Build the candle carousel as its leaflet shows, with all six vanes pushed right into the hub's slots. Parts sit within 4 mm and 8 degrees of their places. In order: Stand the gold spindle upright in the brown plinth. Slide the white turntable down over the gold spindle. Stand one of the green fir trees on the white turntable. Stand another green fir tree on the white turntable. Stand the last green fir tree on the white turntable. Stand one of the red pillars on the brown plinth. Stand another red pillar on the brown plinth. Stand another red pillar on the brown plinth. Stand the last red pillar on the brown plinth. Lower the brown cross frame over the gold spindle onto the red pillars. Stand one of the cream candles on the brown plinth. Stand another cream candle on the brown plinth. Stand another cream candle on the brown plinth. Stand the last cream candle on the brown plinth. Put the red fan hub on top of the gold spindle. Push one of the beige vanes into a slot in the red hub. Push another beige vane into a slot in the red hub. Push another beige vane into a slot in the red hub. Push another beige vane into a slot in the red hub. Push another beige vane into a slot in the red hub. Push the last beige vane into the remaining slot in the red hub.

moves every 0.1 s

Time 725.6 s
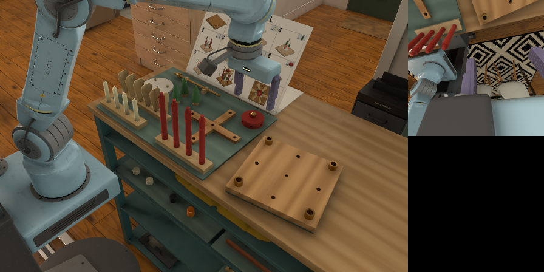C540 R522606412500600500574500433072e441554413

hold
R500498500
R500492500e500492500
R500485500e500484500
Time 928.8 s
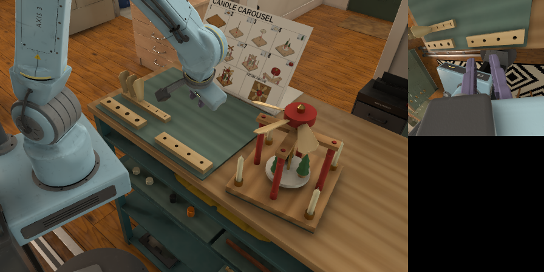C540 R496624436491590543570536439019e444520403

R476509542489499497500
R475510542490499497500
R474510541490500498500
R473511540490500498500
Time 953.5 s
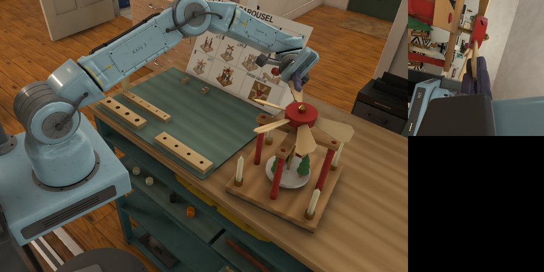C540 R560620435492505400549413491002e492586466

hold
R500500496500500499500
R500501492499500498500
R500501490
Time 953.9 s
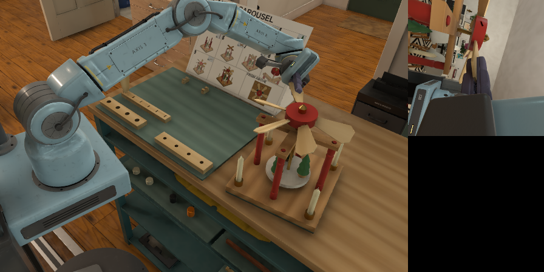C540 R560620432492505400547412492002e492585465

R499501492
R497500496500497500500
R496500500500493500500
R493499502500489500500
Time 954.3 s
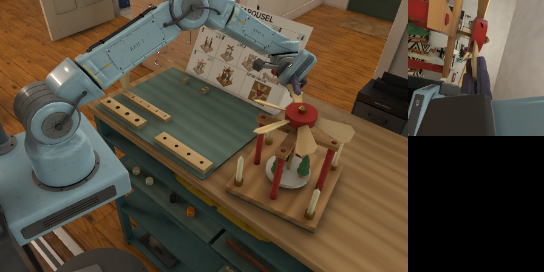C540 R559620431499504400548412496002e490580465

R491500502500487501500
R490500501501485500500
R490500500501485500500
R489500498500486500500
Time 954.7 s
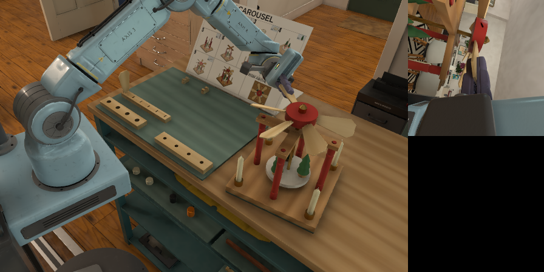C540 R555620432518505402548412505002e484568464

R490500497500485500500
R491500497500485500500
R490499496500486500500e489478490
R490500496500485500500
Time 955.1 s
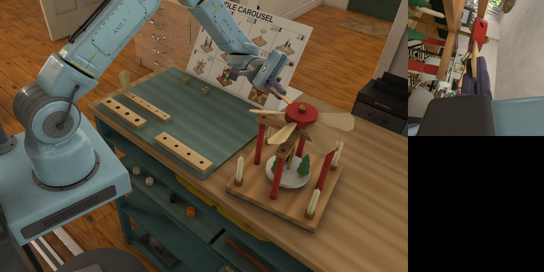C540 R550620430543504410545412517002e478558460

R491500495500485500500
R491500495500486500500
R491500494500486500500
R492500493500485500500
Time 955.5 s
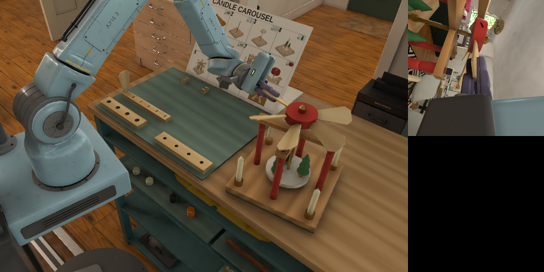C540 R546620428562504422539412527002e473550457

R492499493500486500500
R493500492500486500500
R493500492500485500500
R494500492500485500500
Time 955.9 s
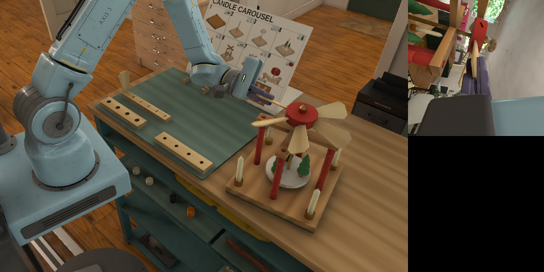C540 R543620424578504438532412535002e469544453

R495500493500487500500
R496500494500490500500
R497500496500493500500
hold
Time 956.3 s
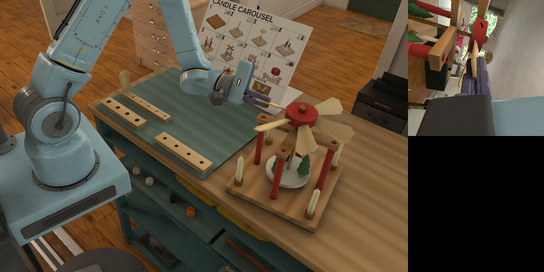C540 R541620422586504449527412540002e468542450

R500500499
hold
hold
R500500500500500500513
hold
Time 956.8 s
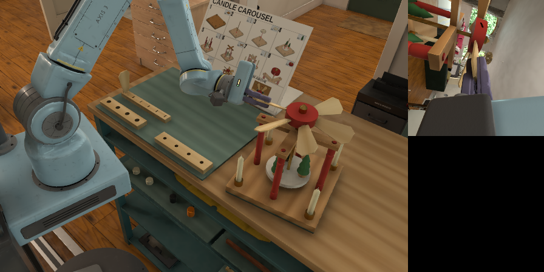C540 R542620422586503449527412539007e468542449

hold
hold
R499501500
R498505500
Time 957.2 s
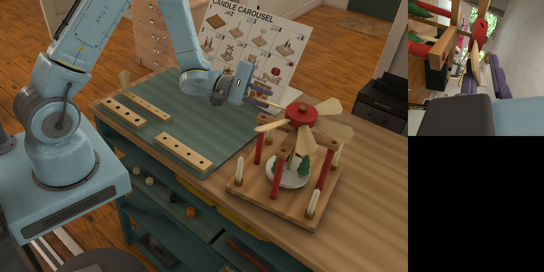C540 R541620422586503449527412539019e468542449

R495509502
R486507507
R478502513
R474499515501500501500
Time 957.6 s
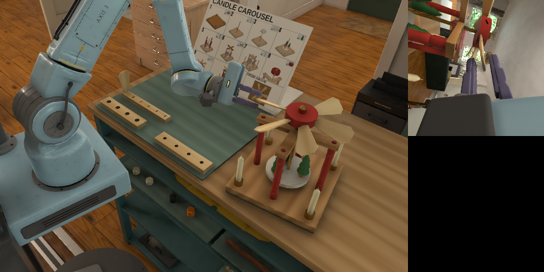C540 R534622426586504450527412539019e467543453

R475500515502501502500
R474502517506503505500
R472504521510505508500
R468506523512506510500
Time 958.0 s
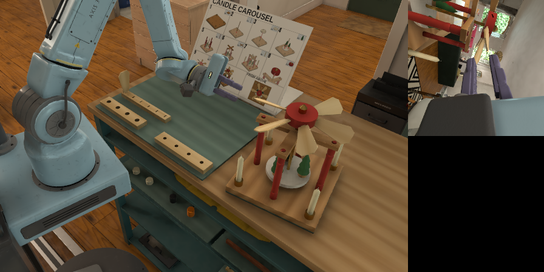C540 R522623434583517446536411528019e459538452

R466508525512506511500
R465510528513506511500
R463511530513506511500
R463511530513506511500
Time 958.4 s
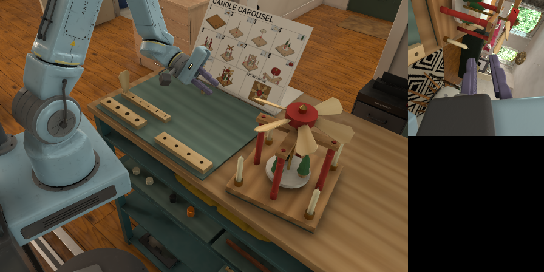C540 R506628447573540445552415507019e451532450

R461512532513507512500
R461513533514507512500e493496496
R461513534514506511500e496498498
R461513534513506511500
